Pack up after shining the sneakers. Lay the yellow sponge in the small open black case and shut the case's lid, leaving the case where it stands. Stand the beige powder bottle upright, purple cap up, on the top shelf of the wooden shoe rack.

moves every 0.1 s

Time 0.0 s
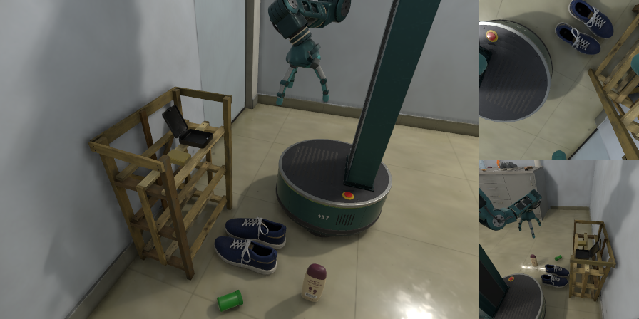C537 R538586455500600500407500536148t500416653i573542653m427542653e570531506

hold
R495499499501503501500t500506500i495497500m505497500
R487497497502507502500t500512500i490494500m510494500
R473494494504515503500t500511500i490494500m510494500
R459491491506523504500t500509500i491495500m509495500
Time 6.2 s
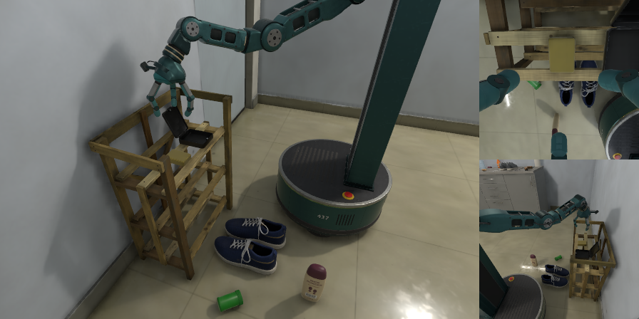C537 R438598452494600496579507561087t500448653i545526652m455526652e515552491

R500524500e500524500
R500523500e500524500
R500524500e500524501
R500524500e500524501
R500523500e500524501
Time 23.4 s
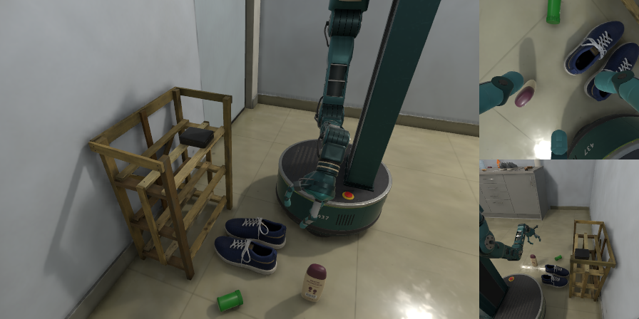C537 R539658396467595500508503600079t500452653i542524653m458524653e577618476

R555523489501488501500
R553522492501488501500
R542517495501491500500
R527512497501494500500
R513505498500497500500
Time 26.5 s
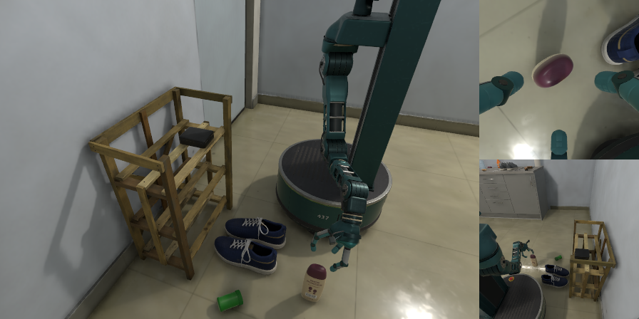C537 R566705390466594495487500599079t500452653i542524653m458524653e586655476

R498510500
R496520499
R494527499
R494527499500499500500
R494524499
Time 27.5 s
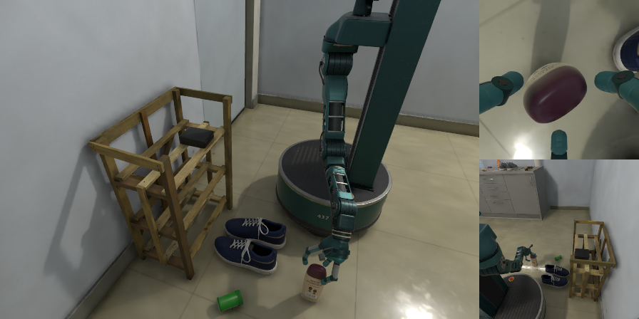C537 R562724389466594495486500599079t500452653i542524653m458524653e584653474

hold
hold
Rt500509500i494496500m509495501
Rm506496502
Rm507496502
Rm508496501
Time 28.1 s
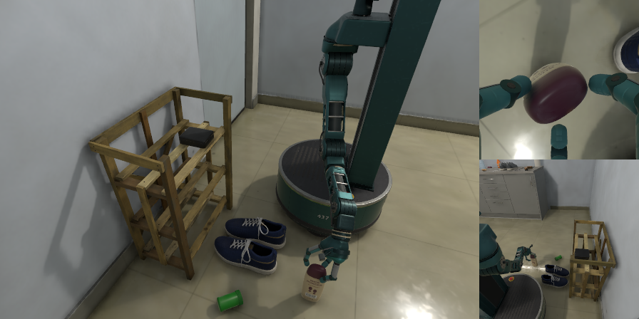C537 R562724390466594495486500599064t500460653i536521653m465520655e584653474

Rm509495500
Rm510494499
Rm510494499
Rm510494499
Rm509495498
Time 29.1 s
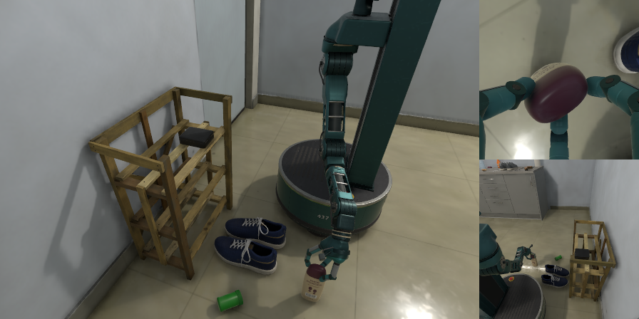C537 R562724389466594495486500599042t500465654i532518654m486508653e584653474

Rt500514497i490494498m508496498
Rt500518495m508495497
Rt500520494m509495497
Rt500521492
Rt500522492
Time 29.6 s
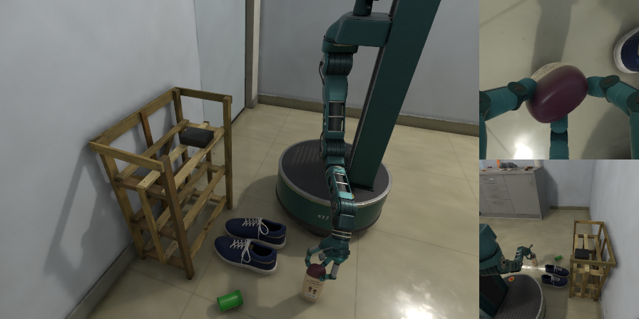C537 R562724390466594495486500599041t500467654i531518654m486508655e584653474

Rt500522491
hold
hold
R499493501
R498485502
R497478502
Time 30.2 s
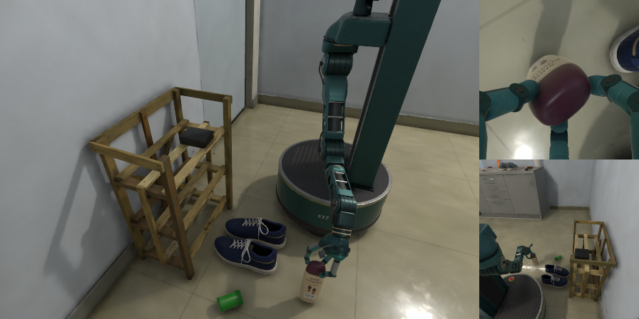C537 R561720390466594495486500599041t500469652i533519655m485509655e584654475

R498477502
R499478502
R499482502
R499490502
R499496500
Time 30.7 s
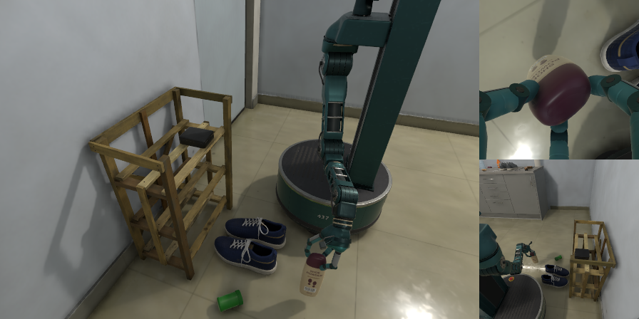C537 R561711391466594495486500599041t500469652i533519655m485509655e584655477

hold
hold
hold
R497489497
R492478494
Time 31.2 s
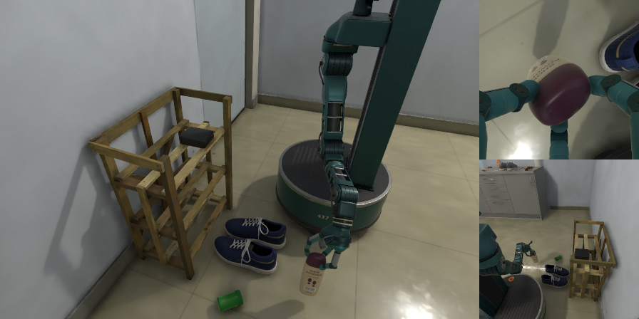C537 R560708390466594495486500599041t500469652i533519655m485509655e583655477

R487464490500501500500
R484456488
R482449486500501500500
R481448486
R480448487500501499500
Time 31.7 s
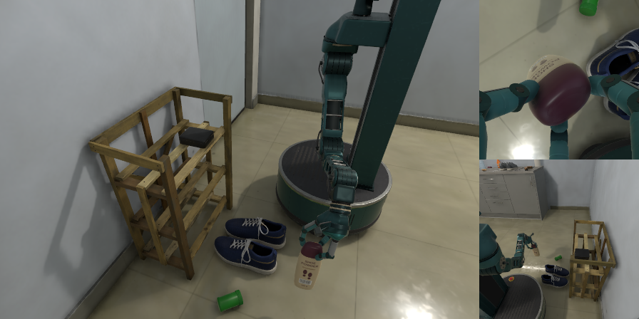C537 R551685384466594496487500599041t500469652i533519655m485509655e579648468

R480448488
R478450491501501500500
R476451494
R474453500501502500500
R472454504
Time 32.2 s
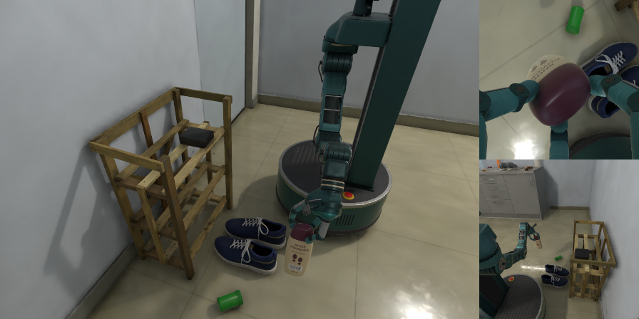C537 R539660382467594497489499599041t500469652i533519655m485509655e572637458

R469457508501503500500
R466458512
R465459516501502499500
R463460518501502499500
R463461518501503500500
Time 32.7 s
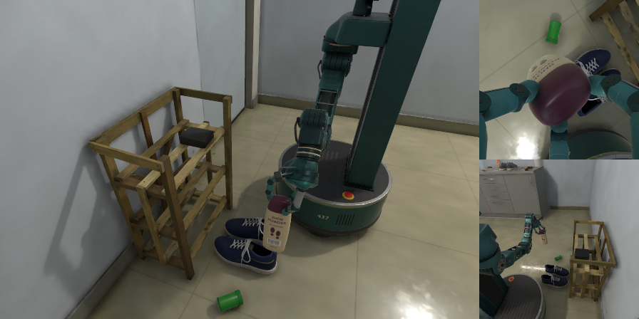C537 R523640388468595500492498600041t500469652i533519655m485509655e560626454

R463460519501503500500
R464460519
R463460519501502499500
R463461519501502499500
R463461519501502500500
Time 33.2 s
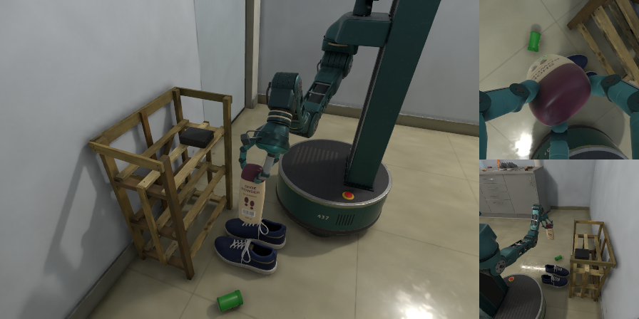C537 R504620399469595502496497600041t500469652i533519655m485509655e545612454

R463461519501502500500
R463462520501503500500
R462465522
R462470524500502500500
R462475526500502500500
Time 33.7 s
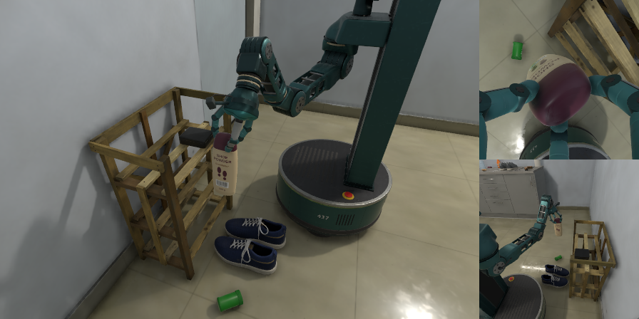C537 R484602410469595505500495600041t500469652i533519655m485509655e532594459

R463480528501503500500
R463485530501503500500
R463489531501503499500
R462493534
R463495535500502500500
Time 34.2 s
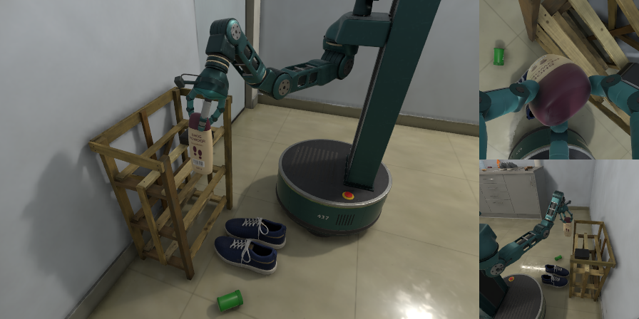C537 R463594428471595508505493600041t500469652i533519655m485509655e521583470

R463497536501503500500
R465498535501503500500
R470500532501502500500
R475502529500502500500
R478503526500502500500
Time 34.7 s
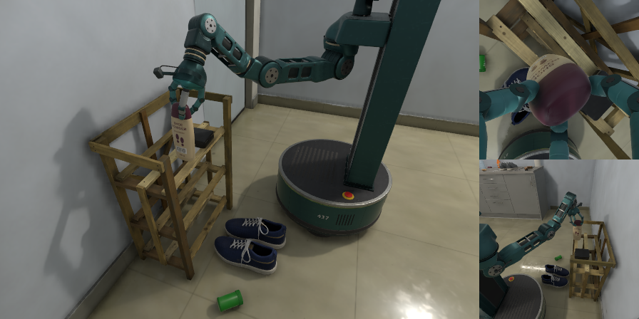C537 R448595445472595510510492599041t500469652i533519655m485509655e513577481

R480504526
R481504526501501500500
R481505527501502500500
R481505527
R482505527500502500500
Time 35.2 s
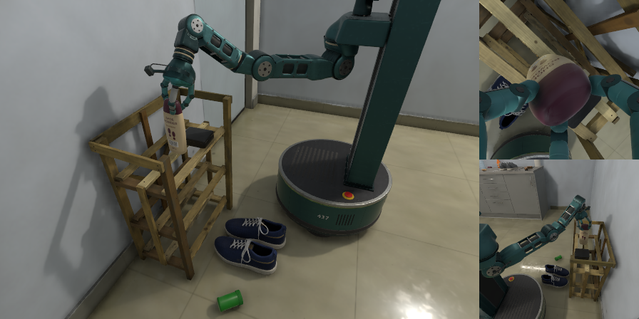C537 R438597459473595512512491599041t500469652i533519655m485509655e509575490

R484504523
R487504519501501500500
R492502511
hold
hold
hold
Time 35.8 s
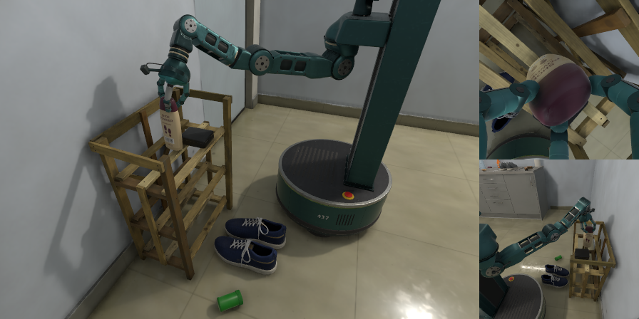C537 R434599466473595513513490599041t500469652i533519655m485509655e508571495

R500505500
R500511500501500499500
R499514500
R499511499501500499500
R500506499
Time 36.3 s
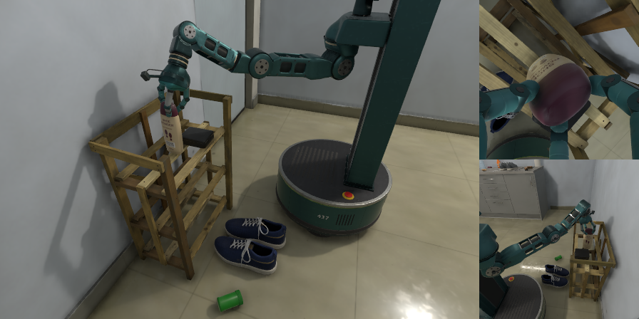C537 R434604466474596514513489598041t500470652i533519655m485509655e507574495

hold
hold
hold
Rt500485501i513508501m494504500
Rt500484501m494503499
Rt500483501i514508501
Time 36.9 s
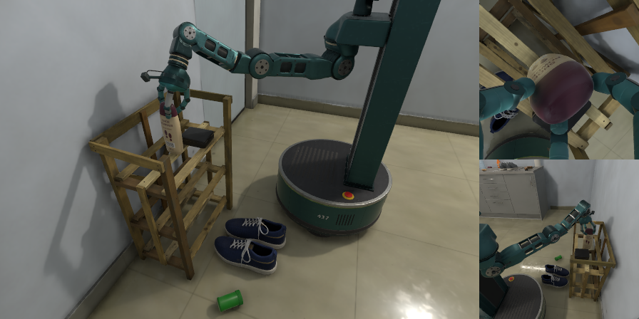C537 R434604466474596515513489598049t500464652i538522655m484509655e507574495

R500501500t500485499i510506499m494503499
Rt500494500i506503498m494503499
Rt500499500i503502498m494503499
Ri500500498m493504499
Rm493504500
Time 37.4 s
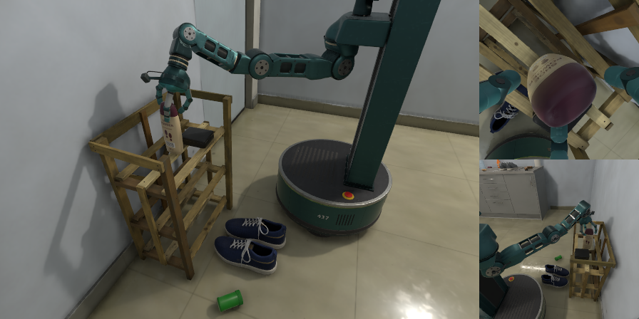C537 R434604466475596515513489598076t500449653i550529654m474515653e507575495

Rm492505500
Rm492505500
Rm492504500
hold
R500498500t500498500i496498500m490506500
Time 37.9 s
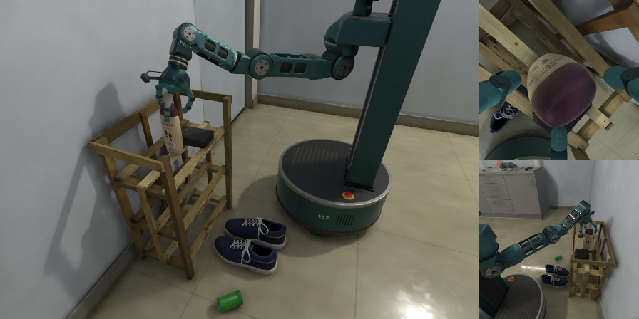C537 R434604466475596515513489598084t500449653i550529653m463521653e507575495

R500489500499500502500t500493500i501500500m487507500
R501479501498500504500t500487500i506503500m484509500
R501471501498500506500t500484499i512507499m484509499
R502469501498500507500t500482499i514508499m484509499
R505467502497500508500t500484500i515509500m484509499
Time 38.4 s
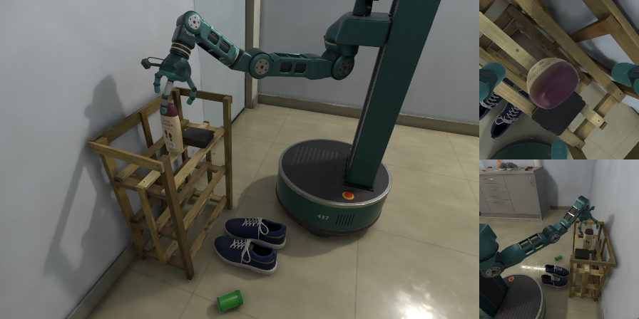C537 R434593466467594512514492599120t500431652i559534653m441534653e507574495

R510467504497500508500t500488501i514508500m486508500
R514465506497500508500t500493501
R517465506497500507500t500494500
R516470506497500506500t500496499
R512478505498501505500t500499499
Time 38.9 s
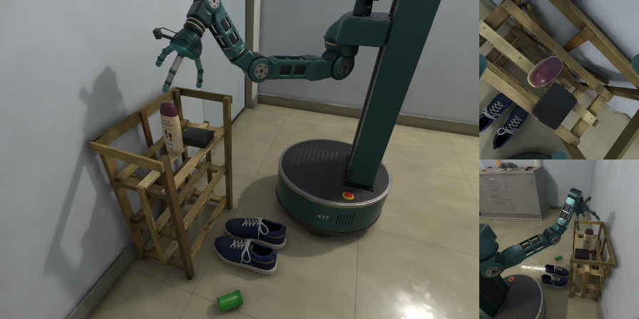C537 R440576468454589507514500599148t500415653i573542652m427542653e507578495

R506488503
hold
hold
hold
hold
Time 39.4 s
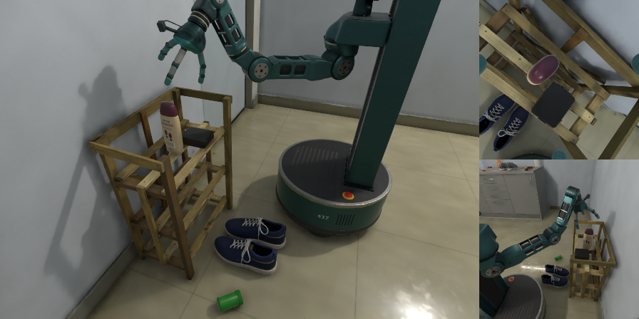C537 R442573469452588507515501599148t500416652i573542652m427542653e507577495

hold
hold
hold
hold
hold
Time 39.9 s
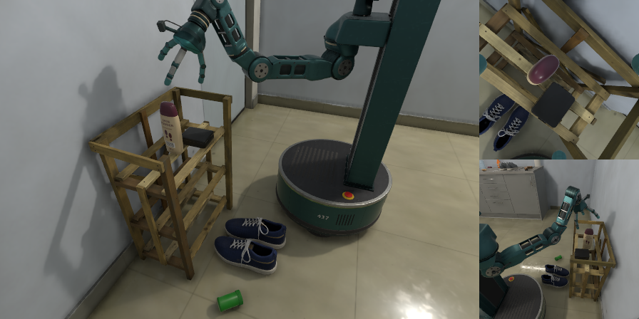C537 R442573469452588507515501599148t500416652i573542652m427542653e507577495

done
